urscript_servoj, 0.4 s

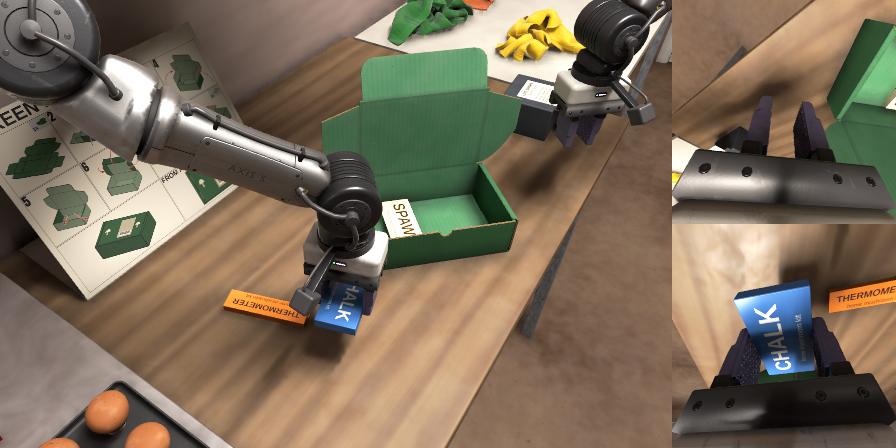R joints 37 32 -99 90 38 -59 -65, 320 -154 906, 0 0 -100, -62 -79 0, 55. L joints 47 56 -123 116 23 -51 -97, 193 295 965, 0 -1 -100, -18 -98 1, 26. Torso joints 675. Base. Camera 756 -327 1476, -68 25 -69, 36 93 -1
servoj([0.6523, 0.5652, -1.7228, 1.5741, 0.6698, -1.0354, -1.1360]) # right
rq_move(107) # right
servoj([0.8251, 0.9849, -2.1543, 2.0176, 0.3959, -0.8863, -1.6882]) # left
rq_move(184) # left
set_torso([0.675])
set_base([0.000, 0.000, 0.0000])

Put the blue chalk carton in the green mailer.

servoj([0.5986, 0.3441, -1.7916, 1.6063, 0.5555, -1.1951, -1.0902]) # right
rq_move(120) # right
